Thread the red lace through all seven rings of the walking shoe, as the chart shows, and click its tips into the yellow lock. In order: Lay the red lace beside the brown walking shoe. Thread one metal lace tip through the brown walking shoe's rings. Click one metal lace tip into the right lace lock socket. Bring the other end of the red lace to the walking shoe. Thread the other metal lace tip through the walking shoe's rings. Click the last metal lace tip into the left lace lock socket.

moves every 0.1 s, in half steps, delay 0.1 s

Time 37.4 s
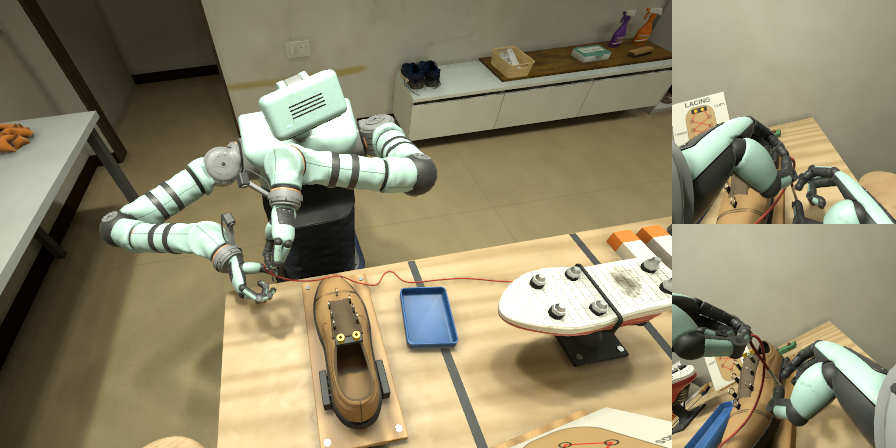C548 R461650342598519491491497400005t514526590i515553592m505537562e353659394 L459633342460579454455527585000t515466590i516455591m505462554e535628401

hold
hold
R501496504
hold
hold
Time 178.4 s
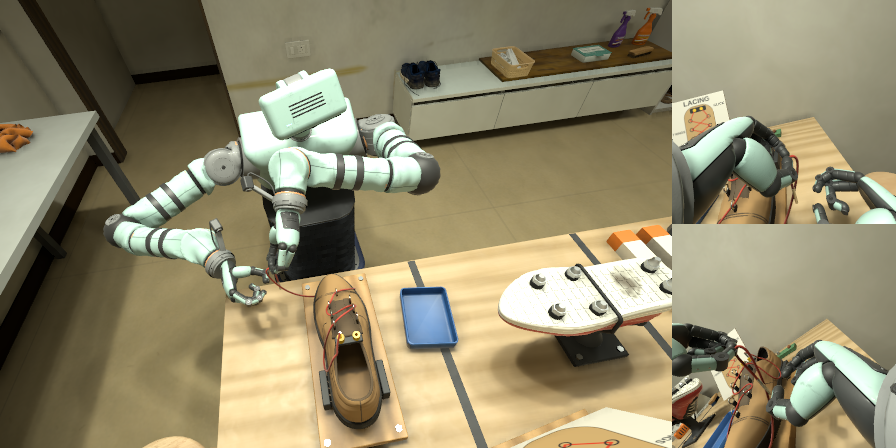C548 R457650341599507491491502400006t515526591i515553592m505537562e351665397 L461634340459579454455526586000t515466591i516456592m505462554e537628401

R522500502
R516500502501500502500
R514498502
R510496502
hold
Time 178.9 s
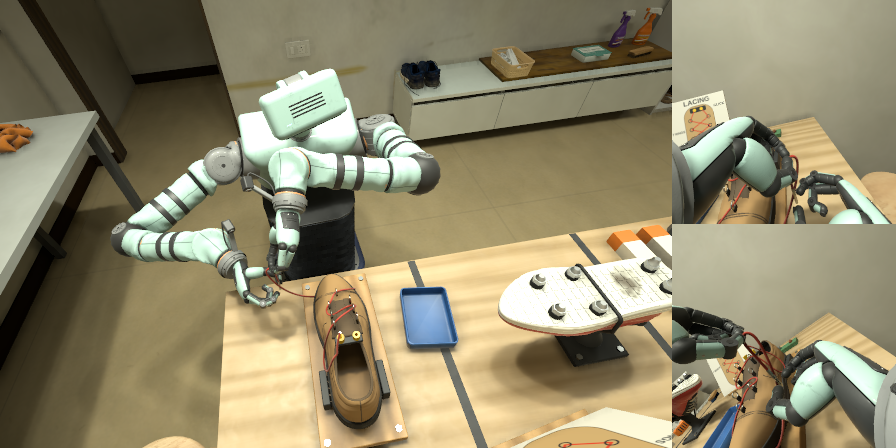C548 R463651341599509491491504400006t515526591i515553592m505537562e356668393 L461634340459579454455526586000t515466591i516456592m505462554e536628401

hold
hold
hold
hold
hold
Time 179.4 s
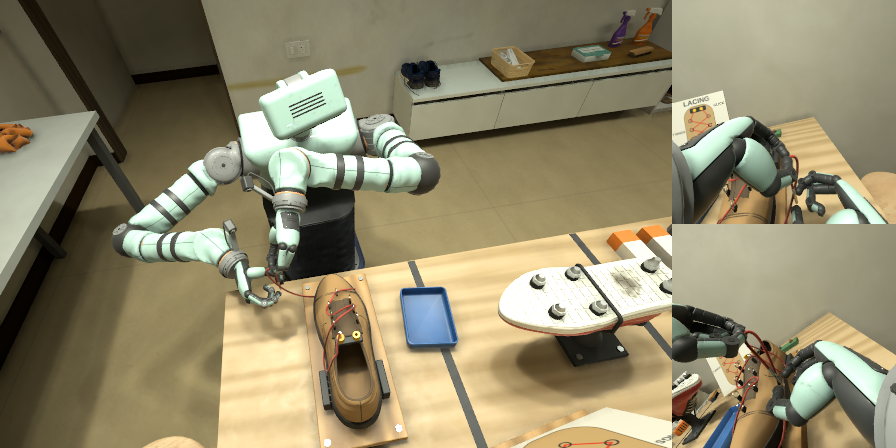C548 R463651341599509491491504400006t515526591i515553592m505537562e356668393 L461634340459579455455526586000t515466591i516456592m505462554e536628401

hold
hold
hold
hold
hold
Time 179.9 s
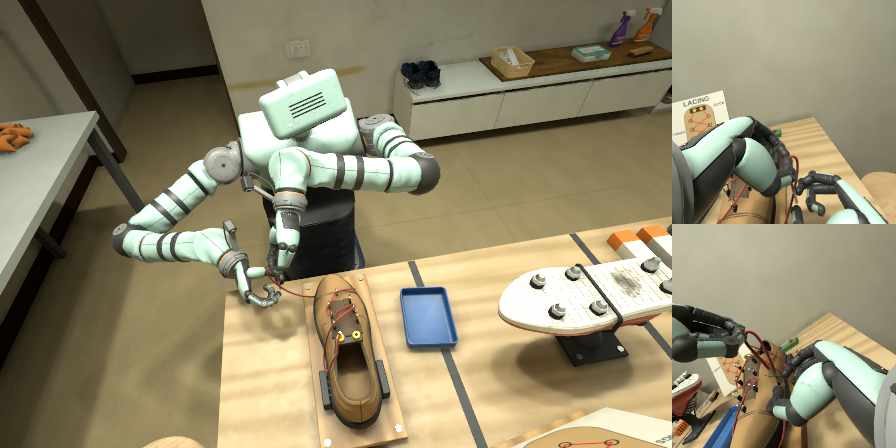C548 R463651341599509491491504400006t515526591i515553592m505537562e356668393 L461634340459579455455526586000t515466591i516456592m505462554e537628401

hold
hold
hold
hold
Rt500503500i501497500
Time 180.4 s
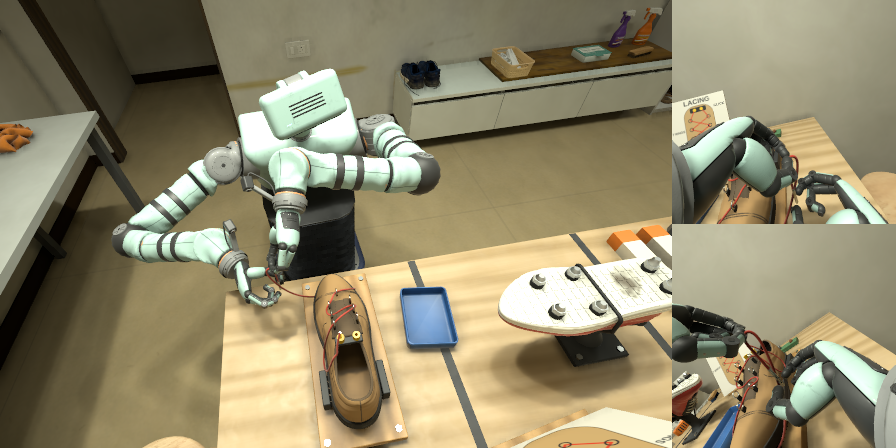C548 R463651341599509491491504400006t515526591i515553592m505537562e356668393 L461634340459579455455526586000t515466591i516456592m505462554e536628401

Rt500504500i501495500
Rt500504500
Rt500503500i500495500
Rt500503500i500495500
Ri500495500
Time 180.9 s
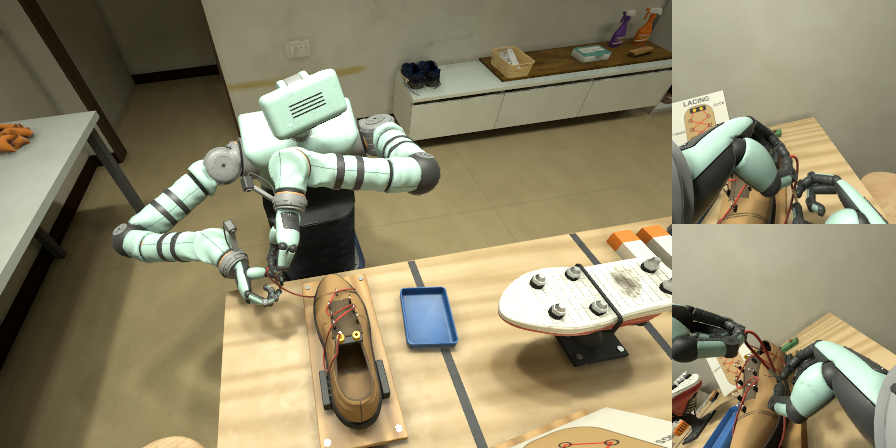C548 R463651341599509491491504400000t515530591i516548592m505537562e356668393 L461634340459579455455526586000t515466591i516456592m505462554e536628401

Rt500503500
Rt500500499i500499499
Rt500503498i501496498m500500499
Rt500503498m500500497
Ri501496498
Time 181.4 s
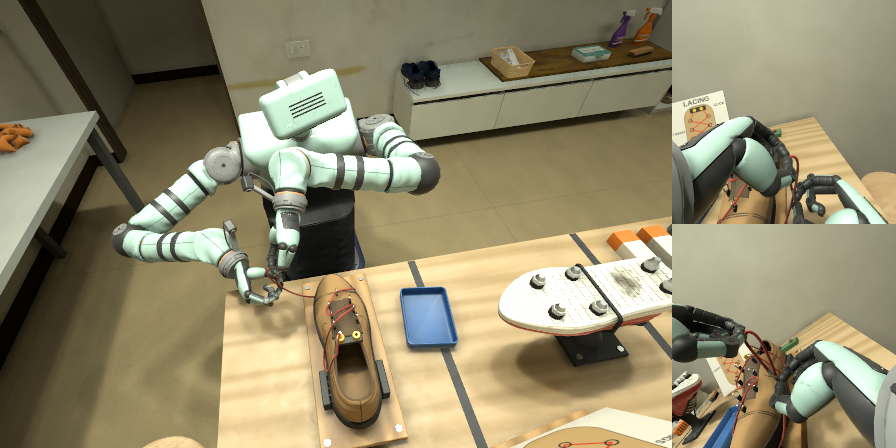C548 R463651341599509491491504400000t515531590i516544592m505536562e356668393 L461634340459579455455526586000t515466591i516456592m505462554e536628401

Rm500500497
Rm500500497
hold
Rm500500498
hold
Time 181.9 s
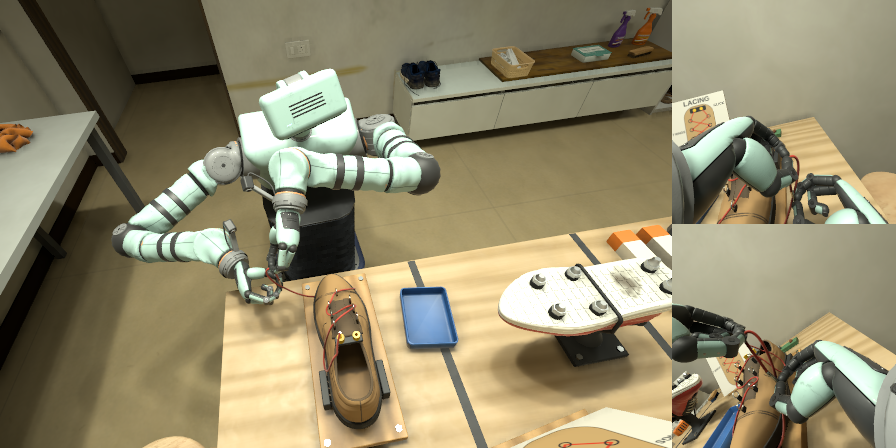C548 R463651341599509491491504400000t515532590i516543592m505537557e356668393 L461634340459579455455526586000t515466591i516456592m505462554e536628401

hold
hold
hold
hold
hold
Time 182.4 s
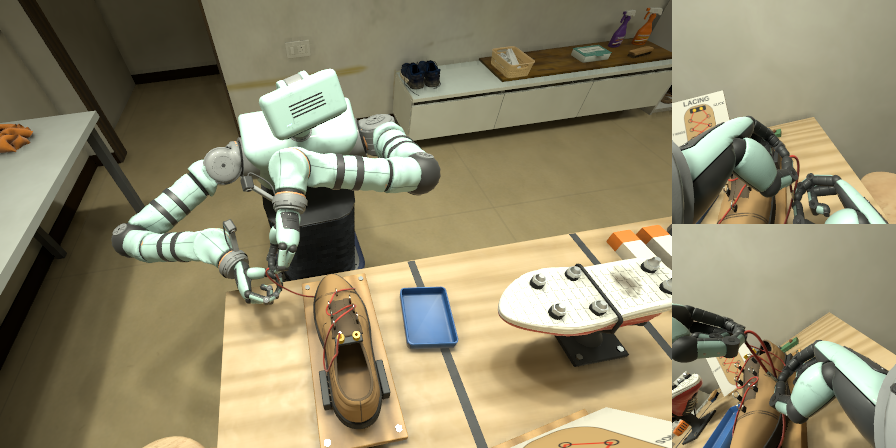C548 R463651341599509491491504400000t515532590i516543592m505536556e356668393 L461634340459579455455526586000t515466591i516456592m505462554e536628401

hold
hold
hold
hold
hold
